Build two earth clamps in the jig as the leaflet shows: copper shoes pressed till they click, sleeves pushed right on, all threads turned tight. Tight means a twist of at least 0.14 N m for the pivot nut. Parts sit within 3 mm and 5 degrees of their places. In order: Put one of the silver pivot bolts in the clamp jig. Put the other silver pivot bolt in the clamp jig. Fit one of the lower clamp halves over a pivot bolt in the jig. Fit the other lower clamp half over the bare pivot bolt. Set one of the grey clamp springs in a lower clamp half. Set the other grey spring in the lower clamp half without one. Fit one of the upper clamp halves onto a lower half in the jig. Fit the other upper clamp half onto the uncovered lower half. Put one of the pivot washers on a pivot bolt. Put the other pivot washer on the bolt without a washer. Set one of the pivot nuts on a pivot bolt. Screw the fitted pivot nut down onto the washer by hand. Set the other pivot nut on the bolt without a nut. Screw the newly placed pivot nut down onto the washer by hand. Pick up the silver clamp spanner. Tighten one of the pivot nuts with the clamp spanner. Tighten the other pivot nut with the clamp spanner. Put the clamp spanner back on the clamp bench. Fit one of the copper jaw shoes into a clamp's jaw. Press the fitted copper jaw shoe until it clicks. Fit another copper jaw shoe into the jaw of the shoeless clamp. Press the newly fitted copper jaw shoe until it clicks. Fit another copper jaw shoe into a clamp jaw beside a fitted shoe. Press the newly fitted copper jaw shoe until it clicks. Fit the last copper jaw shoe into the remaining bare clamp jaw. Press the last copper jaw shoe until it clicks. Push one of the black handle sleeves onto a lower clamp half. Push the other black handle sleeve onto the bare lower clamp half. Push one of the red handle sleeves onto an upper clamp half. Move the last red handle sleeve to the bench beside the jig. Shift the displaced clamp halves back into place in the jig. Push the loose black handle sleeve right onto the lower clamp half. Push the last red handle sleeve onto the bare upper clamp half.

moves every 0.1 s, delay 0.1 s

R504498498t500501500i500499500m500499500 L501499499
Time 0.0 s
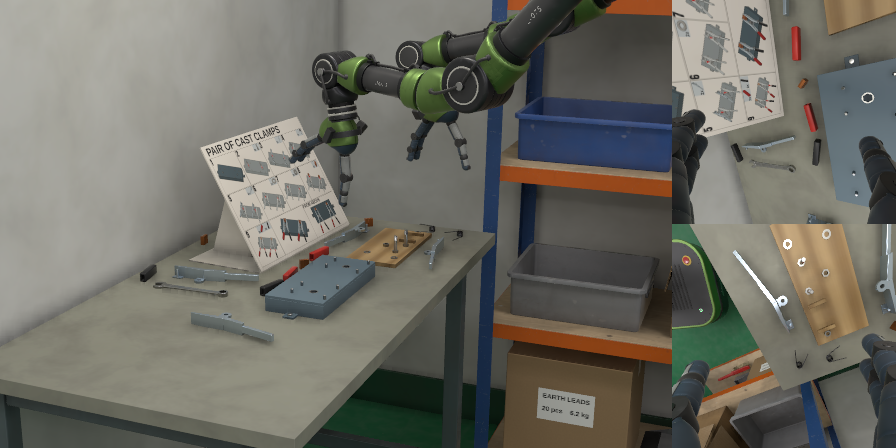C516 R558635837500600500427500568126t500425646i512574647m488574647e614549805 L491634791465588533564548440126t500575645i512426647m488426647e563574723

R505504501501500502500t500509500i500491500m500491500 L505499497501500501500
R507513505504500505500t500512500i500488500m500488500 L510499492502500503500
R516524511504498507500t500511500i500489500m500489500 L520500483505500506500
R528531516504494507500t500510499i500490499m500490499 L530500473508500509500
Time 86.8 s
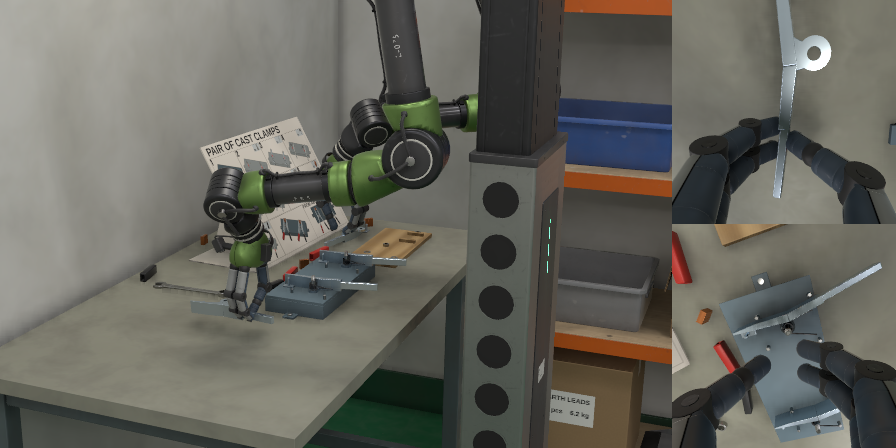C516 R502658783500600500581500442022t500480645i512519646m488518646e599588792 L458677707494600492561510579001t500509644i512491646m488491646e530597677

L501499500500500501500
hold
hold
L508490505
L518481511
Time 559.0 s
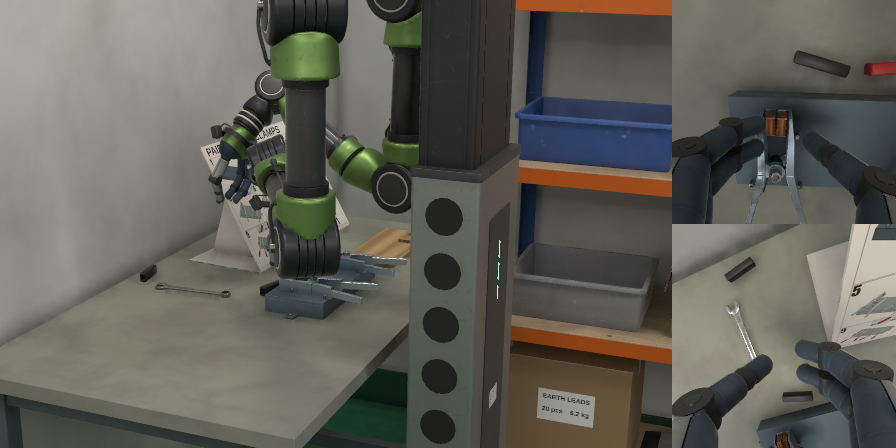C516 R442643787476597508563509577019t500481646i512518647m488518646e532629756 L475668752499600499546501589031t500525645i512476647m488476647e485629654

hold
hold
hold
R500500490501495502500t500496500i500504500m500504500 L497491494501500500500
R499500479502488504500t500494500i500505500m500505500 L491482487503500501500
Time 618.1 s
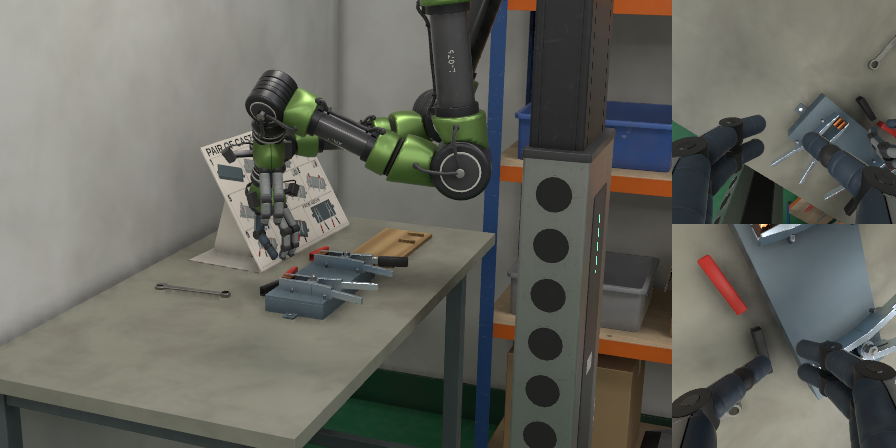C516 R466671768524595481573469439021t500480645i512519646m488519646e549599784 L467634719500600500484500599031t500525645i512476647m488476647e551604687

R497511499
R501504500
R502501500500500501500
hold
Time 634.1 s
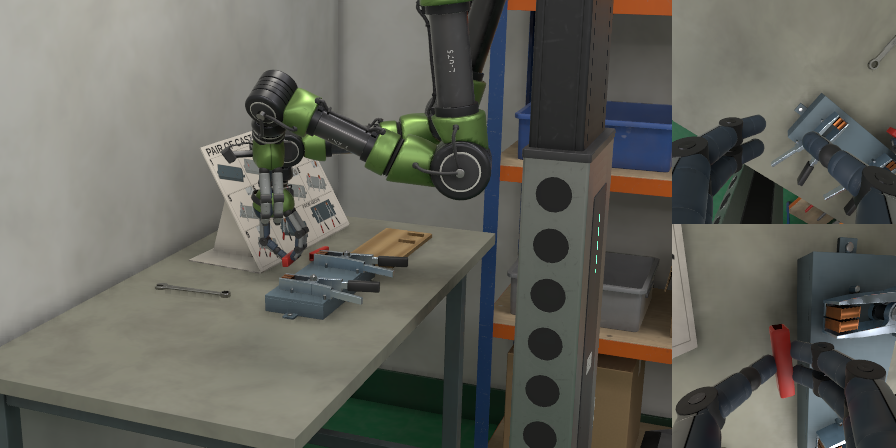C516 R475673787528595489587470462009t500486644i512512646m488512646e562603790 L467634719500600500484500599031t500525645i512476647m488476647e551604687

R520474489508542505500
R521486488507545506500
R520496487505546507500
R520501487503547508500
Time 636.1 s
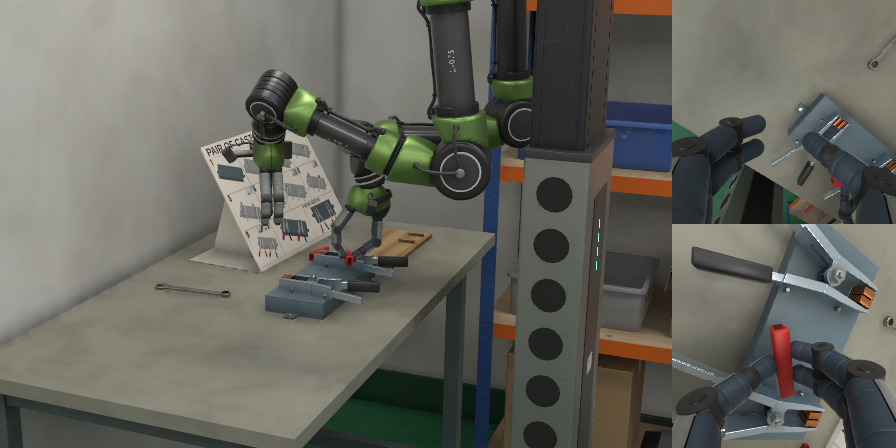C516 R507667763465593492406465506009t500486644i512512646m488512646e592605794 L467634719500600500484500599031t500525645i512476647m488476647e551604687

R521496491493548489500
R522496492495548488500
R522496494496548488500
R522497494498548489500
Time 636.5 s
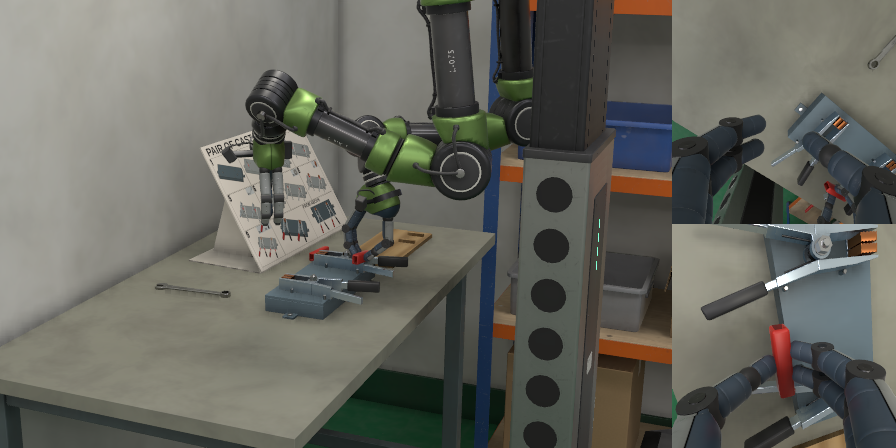C516 R515666760478597503425481564009t500486644i512512646m488512646e596604795 L467634719500600500484500599031t500525645i512476647m488476647e551604687

R522497496500548490500
R522497496502548491500
R523497496503547492500
R523498496504547494500
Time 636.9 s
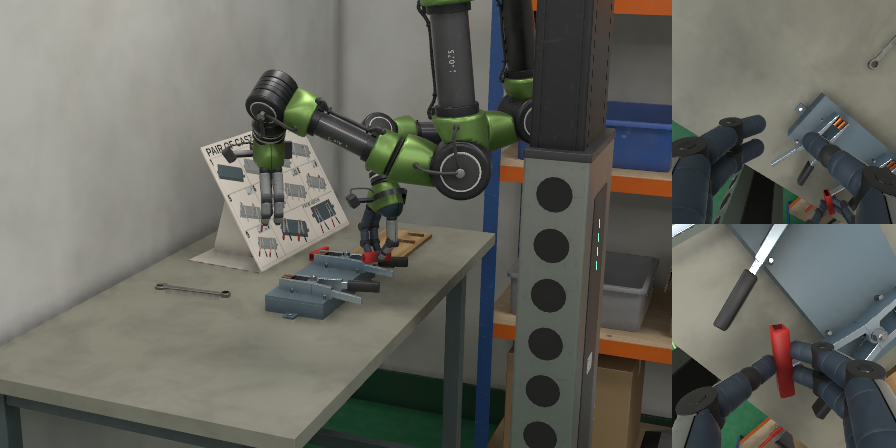C516 R522665758493599513469486594009t500486644i512512646m488512646e601603798 L467634719500600500484500599031t500525645i512476647m488476647e551604687

R523498496504546496500
R522499496505546498500
R522500496505545500500
R521504496505543501500
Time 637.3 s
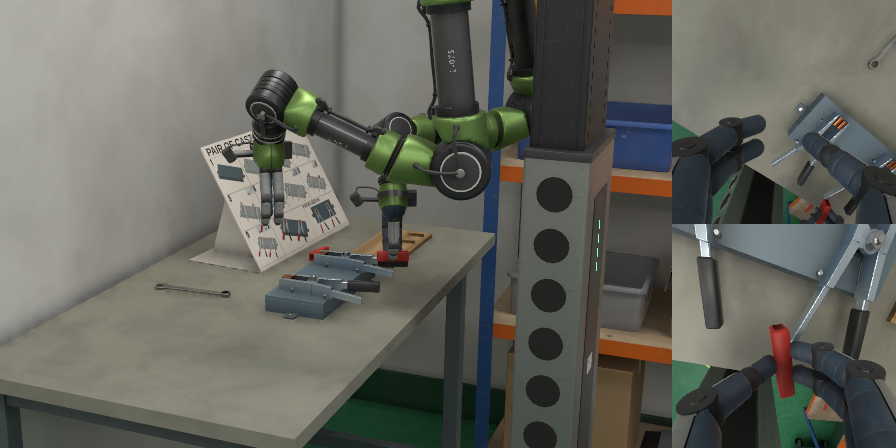C516 R529665757505598519515481597009t500486644i512512646m488512646e606601803 L467634719500600500484500599031t500525645i512476647m488476647e551604687

R518514496504537502500
R514525496504530502500
R509530497503519502500
R505527499502510501500
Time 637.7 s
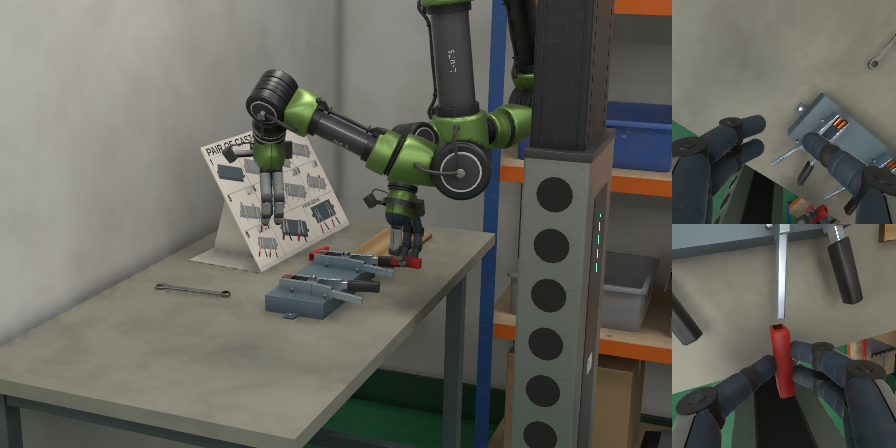C516 R535670756512597521554476581009t500486644i512512646m488512646e607600809 L468634719500600500484500599031t500525645i512476647m488476647e551604687

R503517500
hold
hold
hold
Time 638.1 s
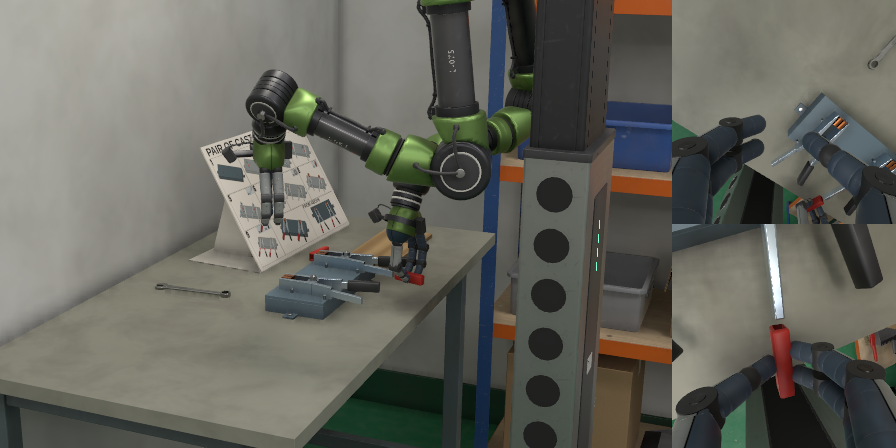C516 R536676756512597521558476578009t500486644i512512646m488512646e606600809 L468634719500600500484500599031t500525645i512476647m488476647e551604687

R499500500500501499500
R498500501499501498500
R497500502499501497500
R498500502500501496500
R498500502
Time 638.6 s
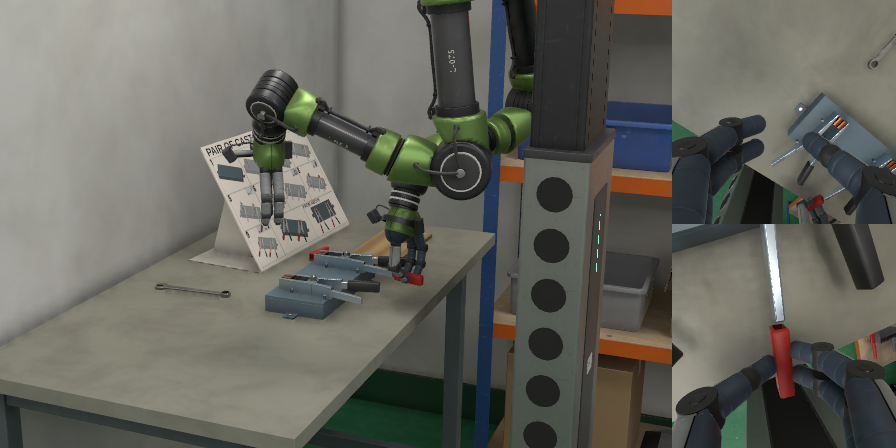C516 R535676757515597520558475577009t500486644i512512646m488512646e606601807 L467634719500600500484500599031t500525645i512476647m488476647e551604687

R498500501
R499500502
R499499502
R498499502
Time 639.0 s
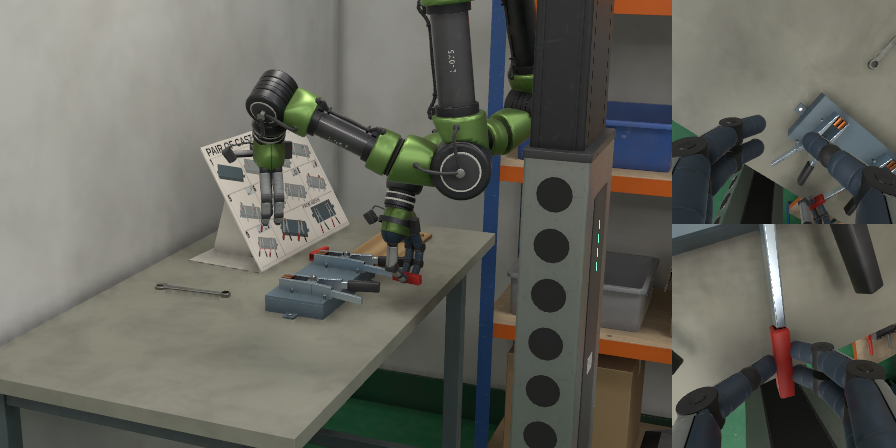C516 R534676757517596520558473577009t500486644i512512646m488512646e605601806 L467634719500600500484500599031t500525645i512476647m488476647e551604687

R497499502
R497500502
hold
hold
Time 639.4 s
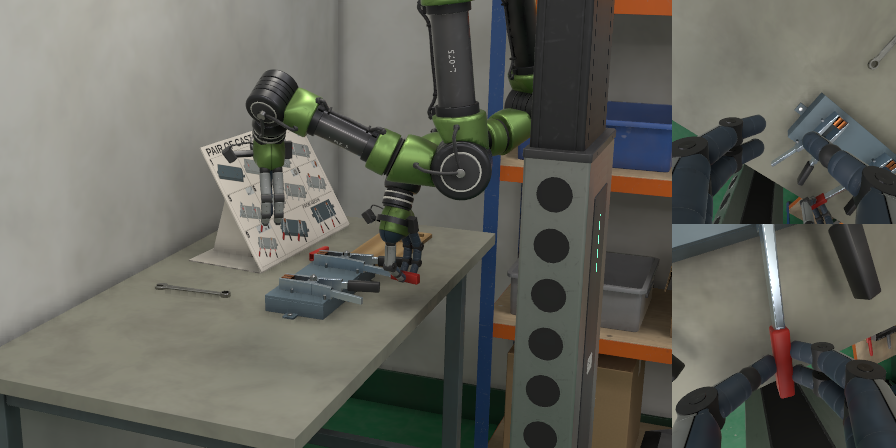C516 R533676758517596520558473577009t500486644i512512646m488512646e605601805 L468634719500600500484500599031t500525645i512476647m488476647e551604687

hold
R498500502
R494500504
R487500509500501500500
R480499513
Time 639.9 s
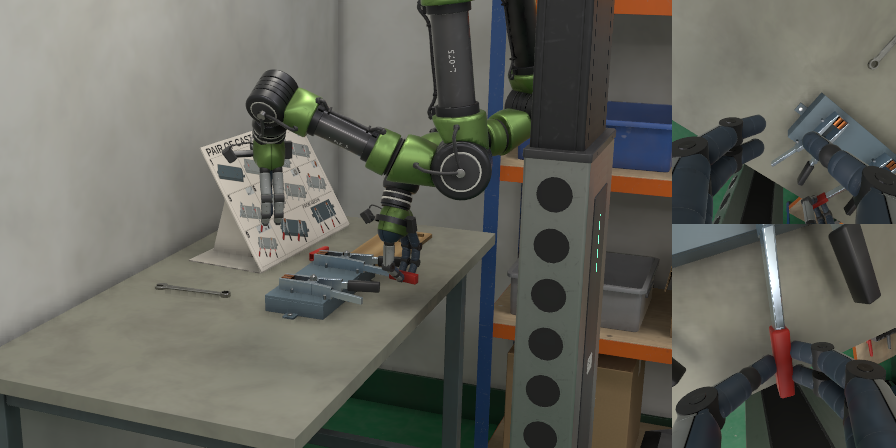C516 R532676759517596521558473577009t500486644i512512646m488512646e605602804 L468634719500600500484500599031t500525645i512476647m488476647e551604687

R476499515500502500500
R476500515500502501500
R480500513
R485500509500501501500
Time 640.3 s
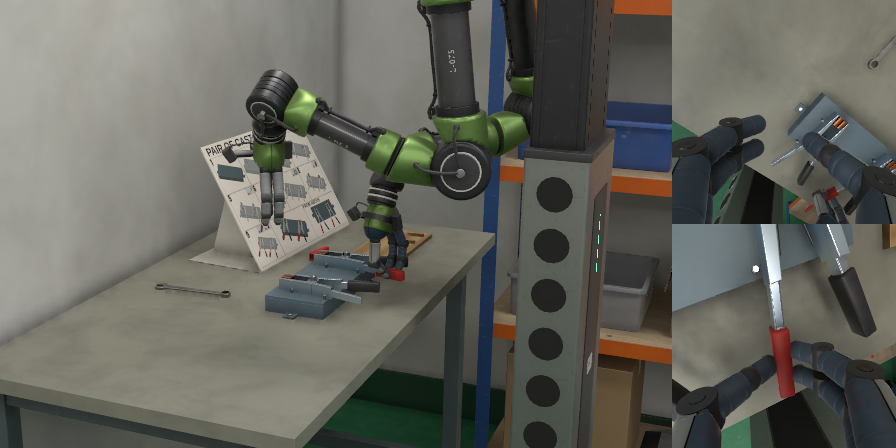C516 R523676764517597520560474575009t500487644i512512646m488512646e603603799 L467634719500600500484500599031t500525645i512476647m488476647e551604687

R491499506
R495499503
hold
R498500501500500500500
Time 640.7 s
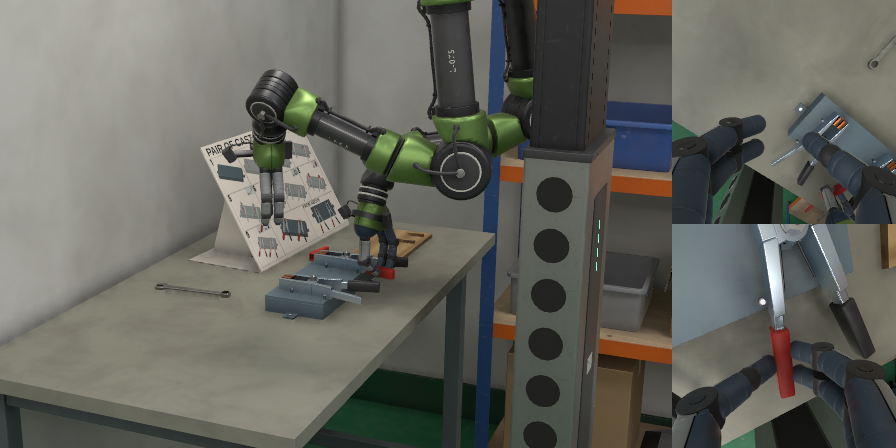C516 R521676766517597520561474575009t500486644i512512646m488512646e602603798 L468634719500600500484500599031t500525645i512476647m488476647e551604687

hold
hold
hold
R498499501500501500500
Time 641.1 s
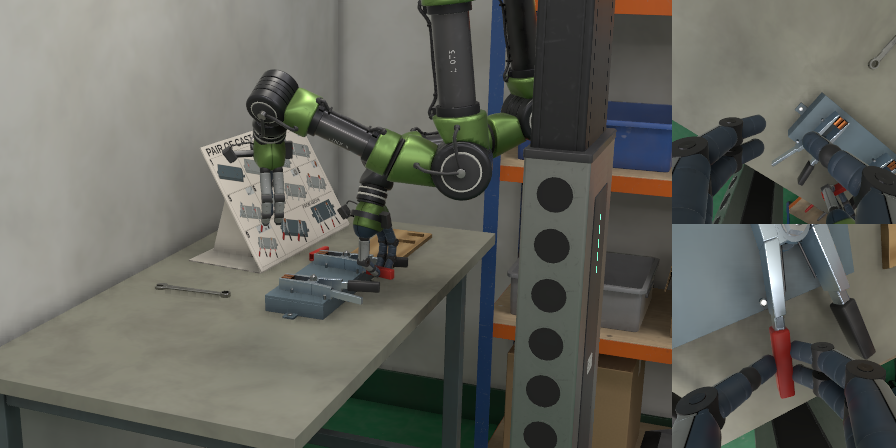C516 R521676766517597519561474575009t500486644i512512646m488512646e602603798 L468634719500600500484500599031t500525645i512476647m488476647e551604687

hold
R498500500
R498500500500501501500
hold
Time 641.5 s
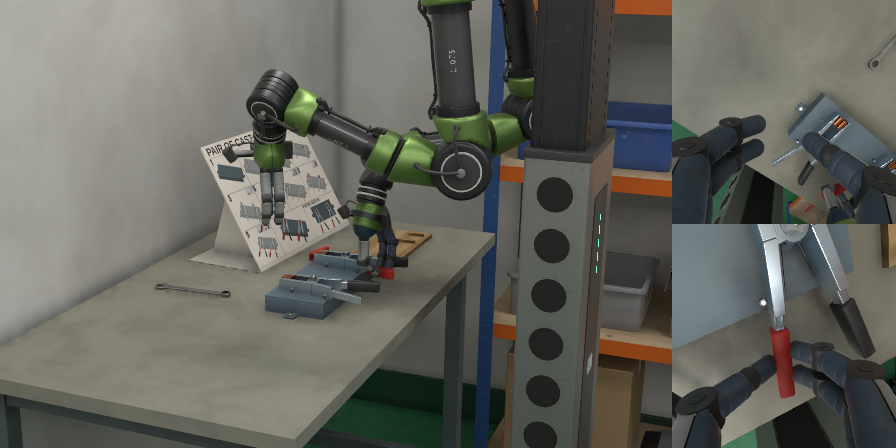C516 R521676766518597519562474574009t500487644i512512646m488512646e601603798 L468634719500600500484500599031t500525645i512476647m488476647e551604687

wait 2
Rt500509496i500492497m500492497
Rt500501500i500499500m500499500
Rt500499500i500501500m500501500
Rt500498500i500503500m500503500
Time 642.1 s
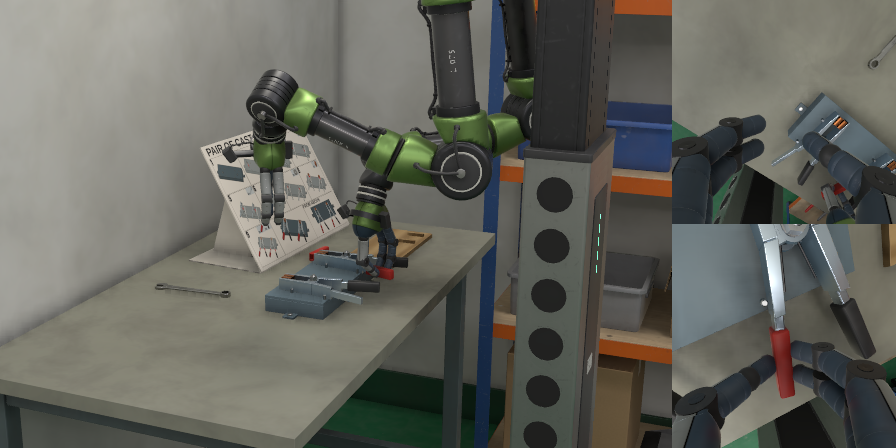C516 R521676766517597519562474574011t500485645i512514646m488514646e602603798 L468634719500600500484500599031t500525645i512476647m488476647e551604687

Rt500496500i500504500m500503500
Rt500493500i500507500m500506500
Rm500506500
hold
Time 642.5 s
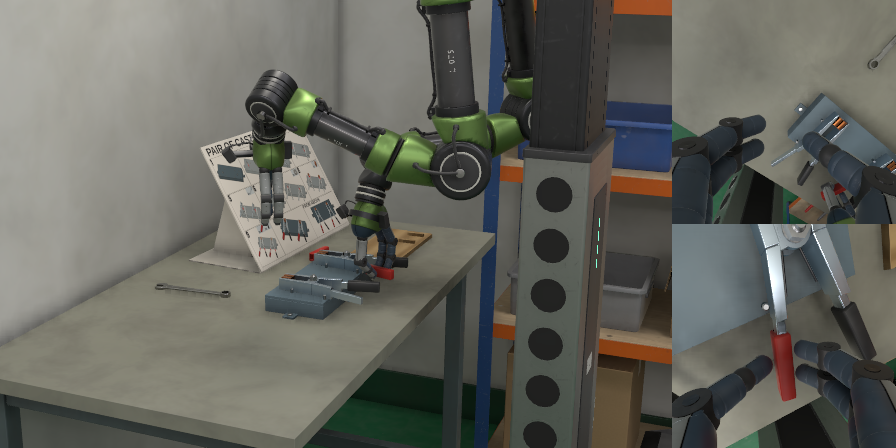C516 R520676766517597519562474574024t500478645i512520646m488520646e601603798 L467634719500600500484500599031t500525645i512476647m488476647e551604688

Rt500498501
Ri500501500
R501494500 L502500503501504501500t500499499i500502499m500502499
R500485501 L503500508501512502500t500494499i500506499m500505499
R494471504500501502500 L505501517503525505500t500498500i500502500m500502500
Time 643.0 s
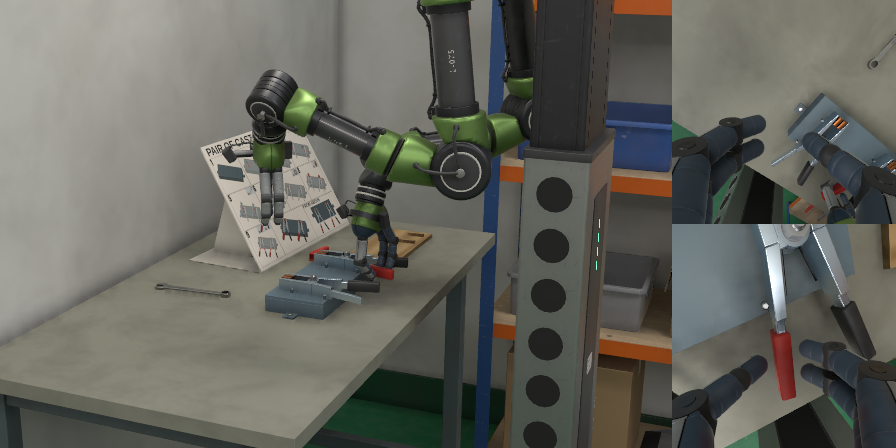C516 R520675766517597519562475574027t500477646i512521646m488521646e602603798 L468634720500600500487500599030t500524645i512477647m488477646e551604687

R484456510499504505500 L507502527504538508500t500495499i500505499m500505499
R470446518498507508500 L510504535505549512500t500502501i500498500m500499500
R458443526497510511500 L511505539505554515500
R450444531497512514500 L511506541504556519500m500498501
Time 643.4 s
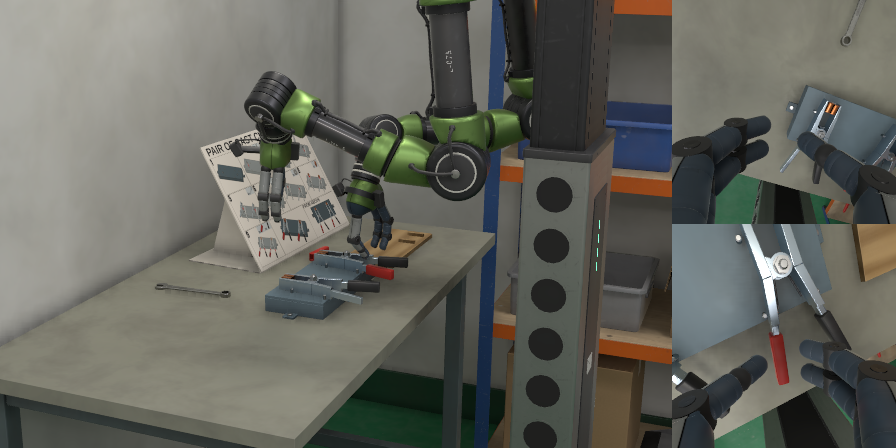C516 R511658771510598516569481570027t500477646i512522646m488521646e601603795 L470635731489599508539497592025t500522645i512479646m488479646e549605686

R447446533496512515500 L511506541504556522500
R446446533496512515500 L511506541503556525500
R446446534495512515500 L511507541501556527500
R446446533494513514500 L511507540499556528500
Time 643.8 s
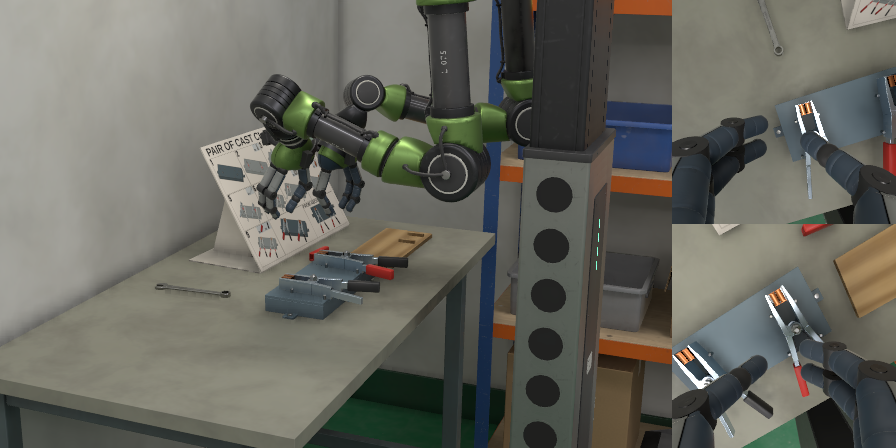C516 R495642781497599511579496561027t500477646i512522646m488521646e593605791 L473637743474594522583510555028t500523645i512478646m488478647e548605684

R446446534494513514500 L510507540496556529500
R448445532493512514500 L509506540493556530500
R452443530494511513500 L508505540491555531500
R462441523495508510500 L508504540488555530500
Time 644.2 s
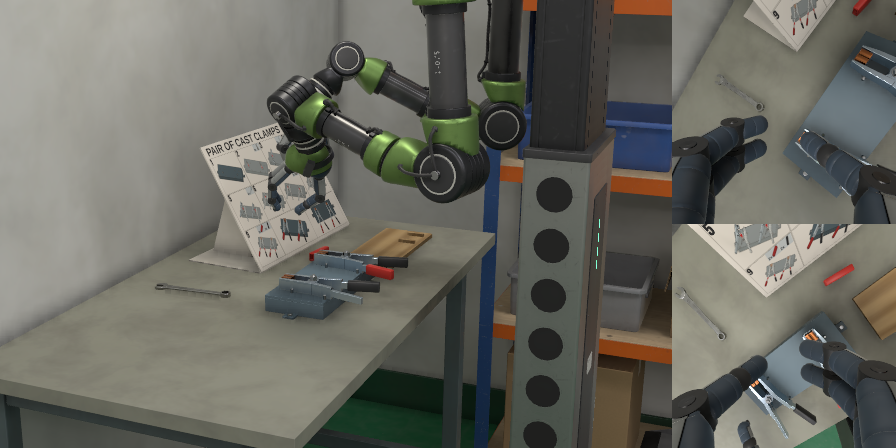C516 R476623793482598504586514549027t500477646i512522646m488521646e578605791 L476639758463584539590542494028t500523645i512478646m488478647e544605683

R477440515497505507500 L508503539486555529500
R490445507498502504500 L508501539483555528500
R497454502 L508500539481555527500
R500468500 L508498539478554526500
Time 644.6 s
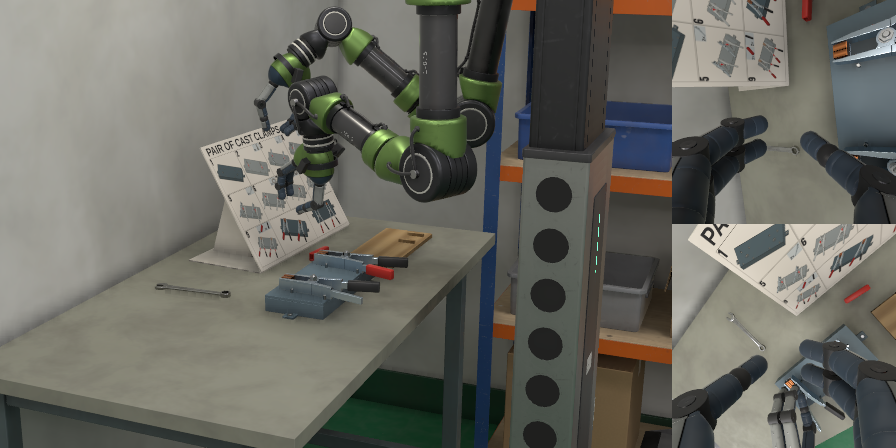C516 R468604798474597502588522543027t500477646i512522646m488521646e566604793 L478640771464579550548562438028t500523645i512478646m488478647e538605687

L507498539476554524500
L507503540474554521500
L508510541472555518500
L508518541471555515500
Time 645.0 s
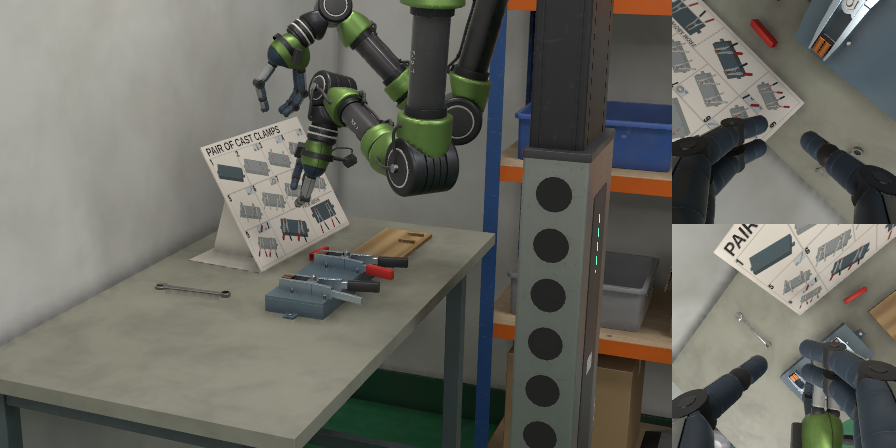C516 R468598798474597502588523543027t500477646i512522646m488521646e563603794 L481642787475585546473540412028t500523645i512478646m488478647e533605699

L508524541472556513500
R501499499 L509528541473557510500
L510529540474558508500
L510530541476559506500
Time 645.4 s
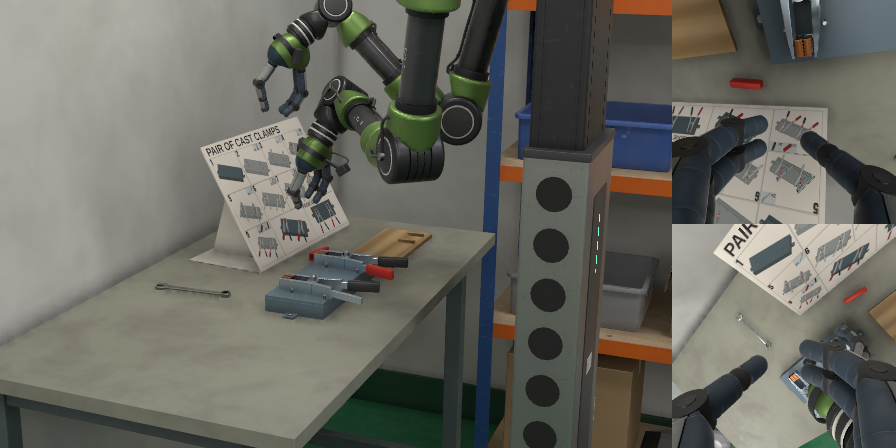C516 R468598798474597502588523543027t500477646i512522646m488521646e563603794 L485651801489595529419508442028t500523645i512478646m488478647e530603713

L509530541478559504500
L510531541481559503500
L510531541484559502500
L510532538488555500500
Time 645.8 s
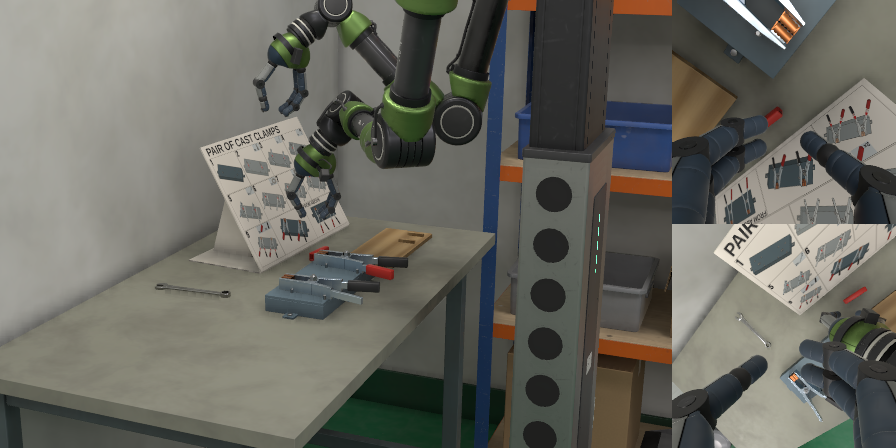C516 R468598798474597502588523543027t500477646i512522646m488521646e563603794 L488660813497599510400497499028t500523645i512478646m488478647e528598725

L509532534492549499500
L506530525495537499500
L504524514498522499500
L502516505500510499500
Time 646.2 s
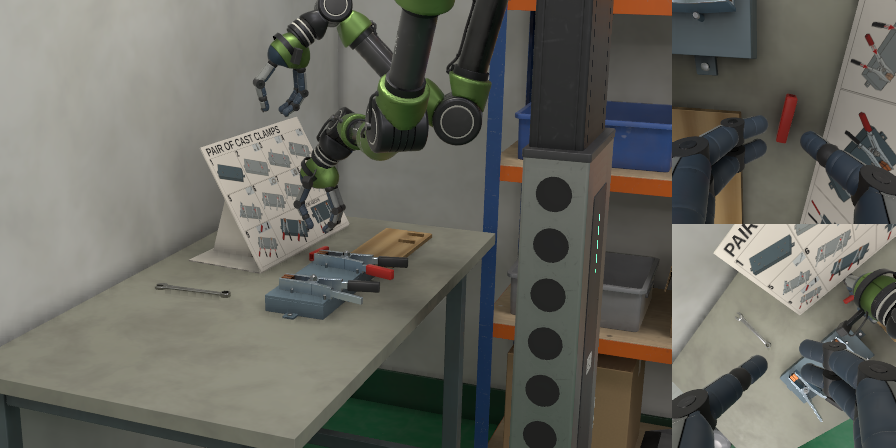C516 R468598798474597502588523543027t500477646i512522646m488521646e563603794 L490671824499600500414500552028t500523645i512478646m488478647e526594734

L501508501
L501503499
hold
hold
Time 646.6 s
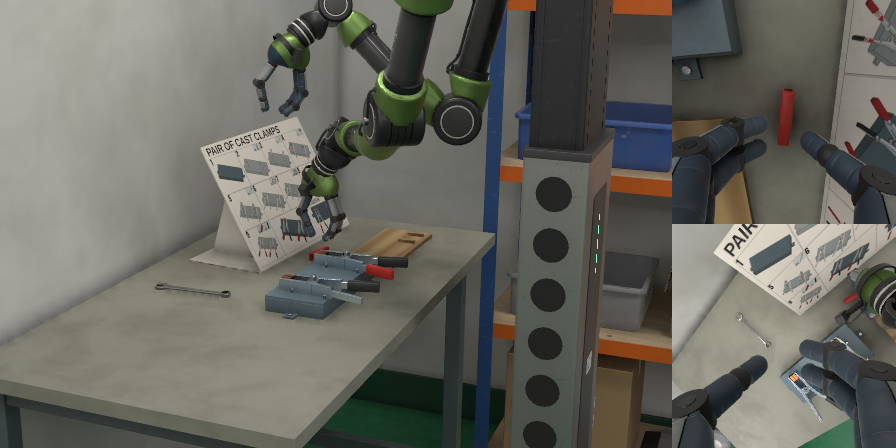C516 R468598798474597502588523543027t500477646i512522646m488521646e563603794 L491674825500600500417500556028t500523645i512478646m488478647e525593735

hold
hold
R501499498 L500499498
hold
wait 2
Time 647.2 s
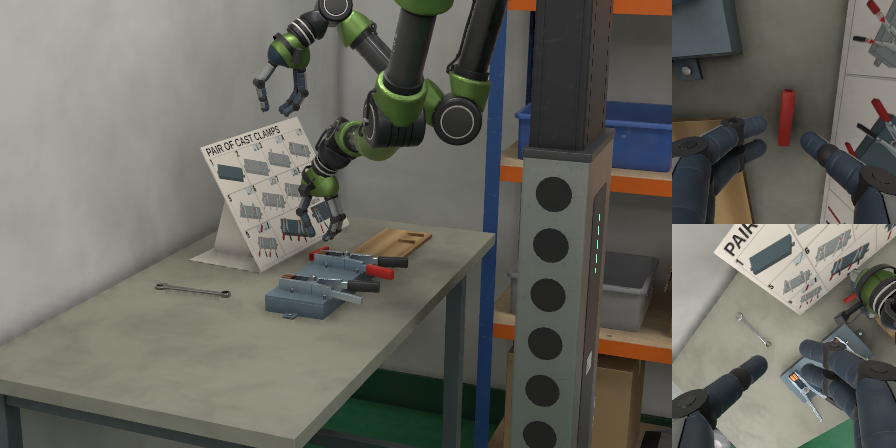C516 R468598798474597502588523543027t500477646i512522646m488521646e563603794 L491674825500600500417500556028t500523645i512478646m488478647e525594734

L500505499
L499511499
L499516499500500501500
L499519499
L500518499
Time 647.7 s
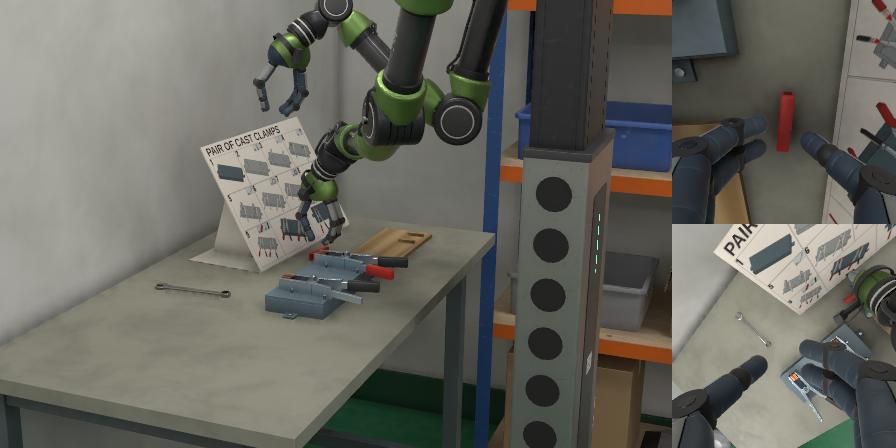C516 R468598798474597502588523543027t500477646i512522646m488521646e563603794 L490679825500600500417500556028t500523645i512478646m488478647e525592737

L500517499
L500513499
L500509499
hold
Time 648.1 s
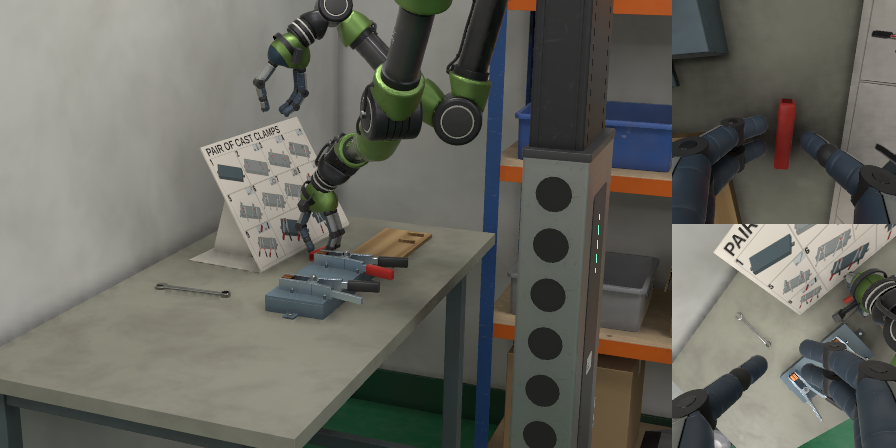C516 R468598798474597502588523543027t500477646i512522646m488521646e563603794 L490684825500600500417500556028t500523645i512478646m488478647e524590740

hold
hold
Lt500496500i500503500m500505500
Lt500495500i500504500
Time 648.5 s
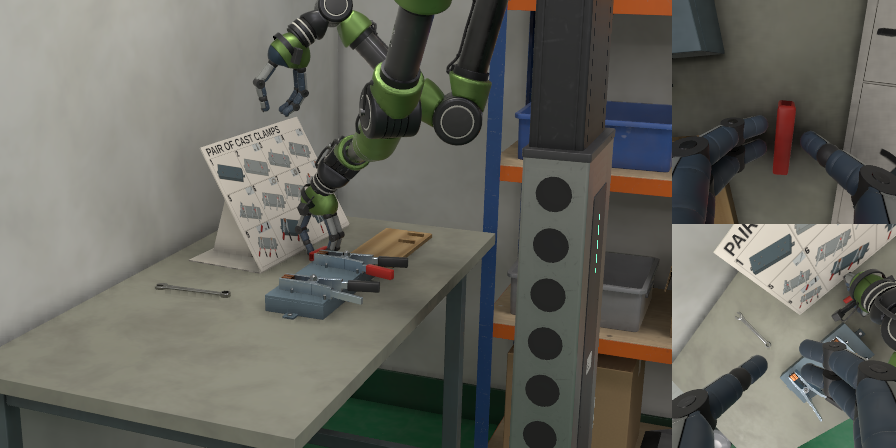C516 R468598798474597502588523543027t500477646i512522646m488521646e563603794 L490685825500600500417500556027t500522645i512478646m488479647e524590740

Lt500495500i500504500m500505500
Lt500495500i500504500m500506500
Lt500495500i500504500m500505500
Lt500495500i500504500m500506500
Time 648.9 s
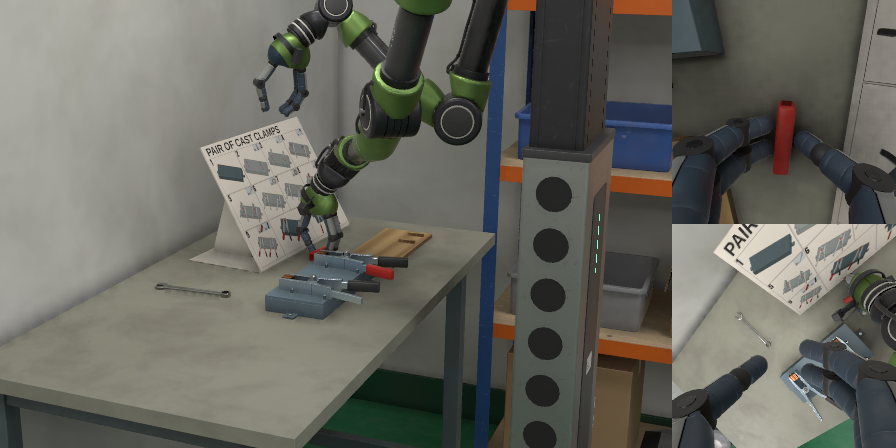C516 R468598798474597502588523543027t500477646i512522646m488521646e563603794 L490685825500600500417500556014t500516645i512483646m488485647e524590740

Lt500495500i500504500m500506500
Lt500500499i500504500m500501499
Lt500495498i500503499m500504498
Lt500487494i500508496m500510495
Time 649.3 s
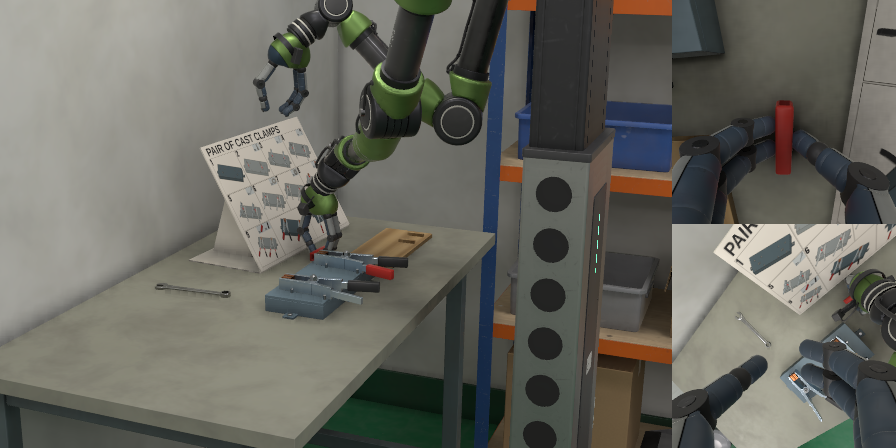C516 R468598798474597502588523543027t500477646i512522646m488521646e563603794 L490685825500600500417500556011t500515645i512486647m488487647e524590740

Lt500480490i500513494m500516493
Lt500479490i500514494m500517493
hold
L501496499t500481491i500515494m500518492
